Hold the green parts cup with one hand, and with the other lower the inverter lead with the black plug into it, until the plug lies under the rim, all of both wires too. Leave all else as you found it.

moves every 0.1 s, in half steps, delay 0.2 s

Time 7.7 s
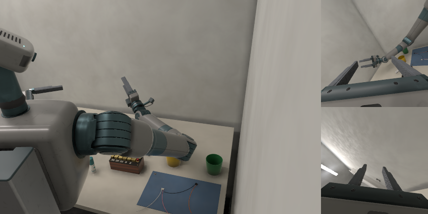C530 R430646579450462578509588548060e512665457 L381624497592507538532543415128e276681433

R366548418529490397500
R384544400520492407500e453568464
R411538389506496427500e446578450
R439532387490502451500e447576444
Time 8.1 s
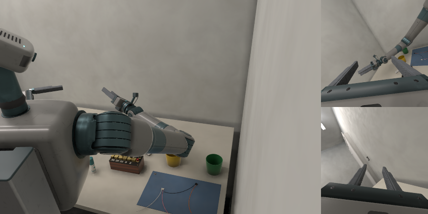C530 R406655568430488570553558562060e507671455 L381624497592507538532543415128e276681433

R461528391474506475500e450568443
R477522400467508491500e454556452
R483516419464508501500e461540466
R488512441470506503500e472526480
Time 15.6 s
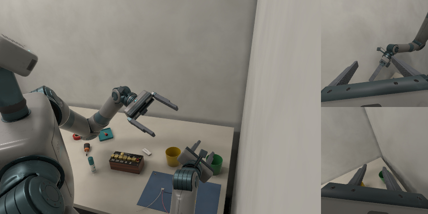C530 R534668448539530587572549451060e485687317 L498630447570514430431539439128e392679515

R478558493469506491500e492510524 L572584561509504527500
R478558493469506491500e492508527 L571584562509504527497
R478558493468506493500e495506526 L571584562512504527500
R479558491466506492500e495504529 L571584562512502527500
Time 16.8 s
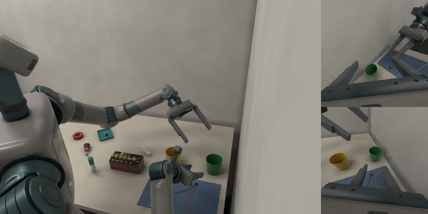C530 R525698446554563556570503428049e482691331 L535675480547553429414509450122e423664519

R517568521e484508511 L555590530510502520500
R517554518500500500500e487506510 L542588507
R510532510 L527576491
L517556485504498501500
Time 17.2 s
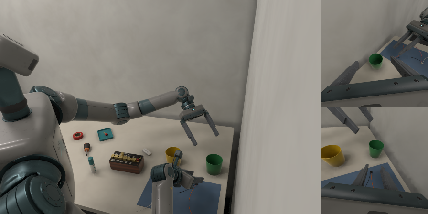C530 R528709449555564553570500428046e480692333 L546690487538561430412499452122e438658514

R500502500 L509532489
hold
hold
hold
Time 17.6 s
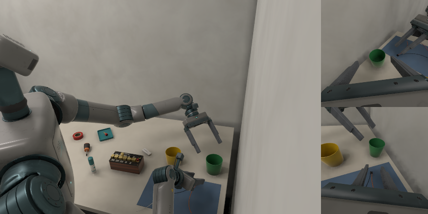C530 R528711450555564553570500428046e479692333 L548698485538562431412500452122e440660511

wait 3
L496496495
R501496496 L496494495
L496494495
hold
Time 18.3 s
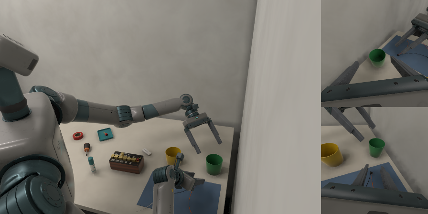C530 R529711450555564553570500428046e479692333 L548698485538562432413500452122e439660511

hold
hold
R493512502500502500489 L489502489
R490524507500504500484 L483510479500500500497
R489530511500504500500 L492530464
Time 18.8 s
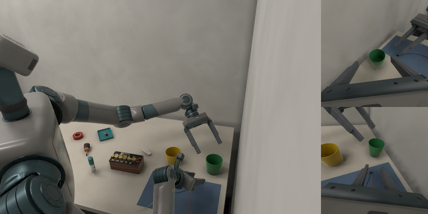C530 R529711450555564553569500428039e479692333 L547698484538562432413500452122e439661511

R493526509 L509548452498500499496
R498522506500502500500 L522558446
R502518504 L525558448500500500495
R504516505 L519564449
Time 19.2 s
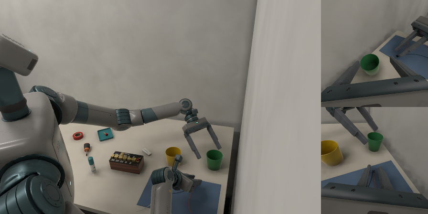C530 R527716452556564552568500427030e477694335 L548704478539561431413501451116e439665507

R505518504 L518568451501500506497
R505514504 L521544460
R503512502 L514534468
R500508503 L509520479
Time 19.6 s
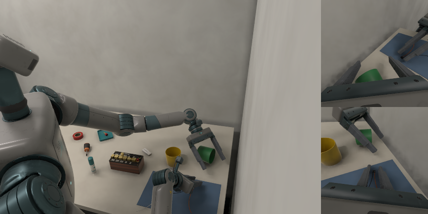C530 R528720453556564552568500427030e476694336 L552714470538562431413500452108e443668501

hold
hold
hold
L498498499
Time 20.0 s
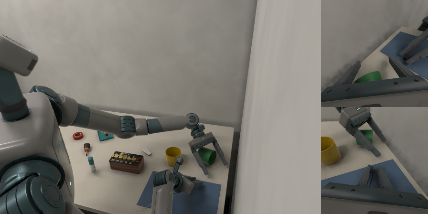C530 R529720453556564552568500427030e476694336 L554717467538562432413500451108e444668498

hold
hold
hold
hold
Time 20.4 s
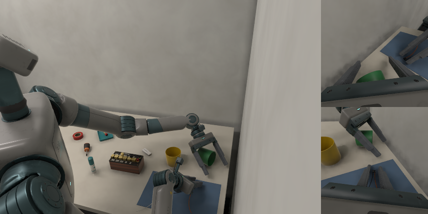C530 R529720453556564552568500427030e476694336 L554717467538562432413500451108e444668498

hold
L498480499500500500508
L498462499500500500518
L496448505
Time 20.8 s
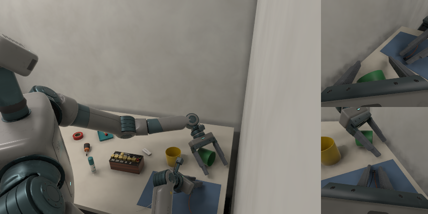C530 R529720453556564552568500427030e476694336 L553717467538562432413500451112e444668499

L495446509502500501500
L495460514511498506500
L493476515519496512500
L491490515527494518500
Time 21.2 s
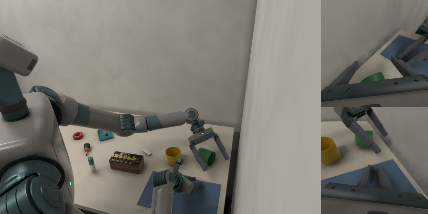C530 R529720453556564552568500427030e476694336 L553709469538564433413500451126e443666502

L490494520531494522500
L490494523534494524500
L488494526536492525500
L486494527536492525500
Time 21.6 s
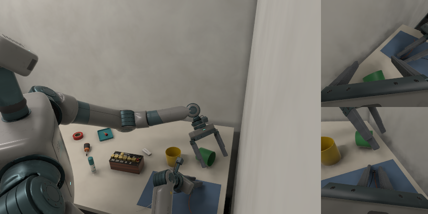C530 R529720453556564552568500427030e476694336 L552707472531578446415498448126e446661505

L485494529536492525500
L484494531536492525500
L486492532536492525500
L486492532536494525500
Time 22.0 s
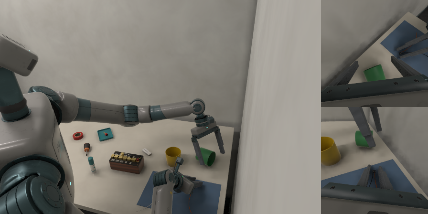C530 R529720453556564552568500427030e476694336 L549707477521592466418497443126e451655505

L484492531538494527500
L484490531539494525500e547454478
L484490531537492524500
L484488531536492522500
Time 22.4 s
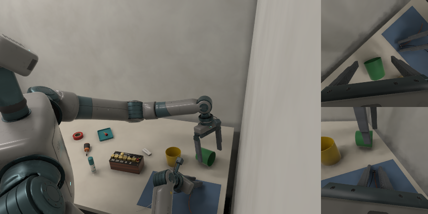C530 R529720453556564552568500427030e476694336 L547706483507599487421498439126e458648502

L485490526531494522500
L489490521525496517500
L492490514519496512500
L493494509
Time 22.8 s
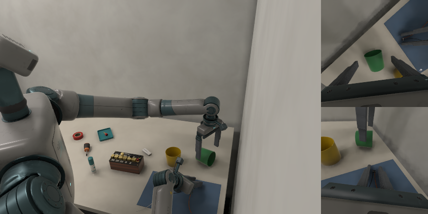C530 R529720453556564552568500427030e476694336 L545704488494600506423500436126e465642498

hold
L497498500502500501500
L498498499
hold
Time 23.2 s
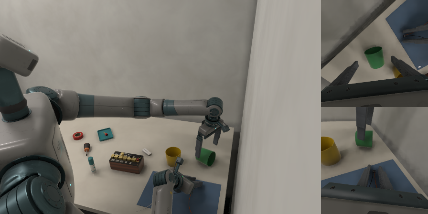C530 R529720453556564552568500427030e476694336 L544704489491599510424500435126e466641497

hold
hold
hold
L497500500
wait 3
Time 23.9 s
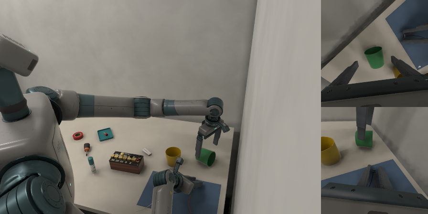C530 R529720453556564552568500427030e476694336 L544704489491599511424500435126e466641497

L498514499502498501495
L498530499503498502487
L497548498505496504500
L496556499505496504493
L497554498
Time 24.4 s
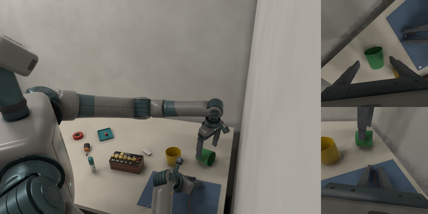C530 R529720453556564552568500427030e476694336 L544707489490599511424500434113e467642495

L497546498502498501494
L498538499
L498530499
L498518499
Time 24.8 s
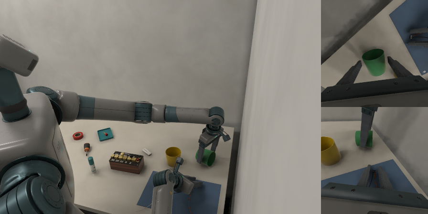C530 R529720453556564552568500427030e476694336 L544716489488598513426500433100e467645491

hold
hold
L497500500500500500482
hold
